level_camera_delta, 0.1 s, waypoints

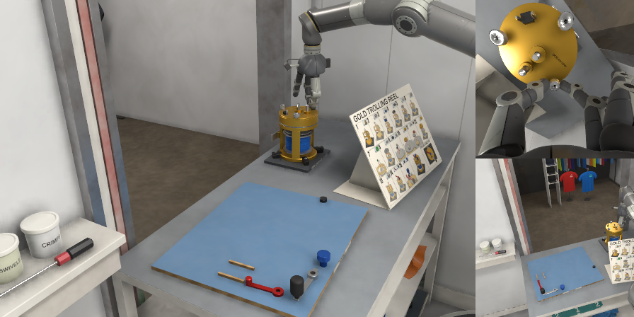R 244 515 1606, 0 100 0, -14 0 99, 17, tips 0 -21 176, 30 109 169, 0 18 178, -30 107 171. Base. Camera 1522, -2 41 91, 100 4 0

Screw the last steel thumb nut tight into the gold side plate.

R500500499500573500485t500509497i500491505m500489496r500497502 B500500500
